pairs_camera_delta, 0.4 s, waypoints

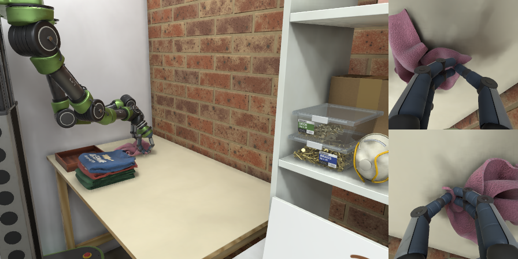R -280 124 1666, -1 95 31, -99 -5 11, 1, tips 0 -11 145, 12 7 146, -12 8 147. L -346 48 1775, 2 98 19, 49 -18 85, 0, tips 0 11 144, 12 -4 145, -12 -2 147. Base. Camera 587, 0 -96 -27

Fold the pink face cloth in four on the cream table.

R: position x=+2 y=-14 z=-8 rotation rx=+0.7 ry=-3.9 rz=+0.0 grip=-1 thumb thumb_x=+0 thumb_y=+32 thumb_z=-20 index index_x=+0 index_y=-25 index_z=-13 middle middle_x=+0 middle_y=-26 middle_z=-15 | L: position x=-2 y=-6 z=+0 rotation rx=+0.1 ry=+0.1 rz=-0.4 thumb thumb_x=+0 thumb_y=-29 thumb_z=-18 index index_x=+0 index_y=+21 index_z=-12 middle middle_x=+0 middle_y=+25 middle_z=-16 | base forward=+0 left=+0 turn_left=+0.0
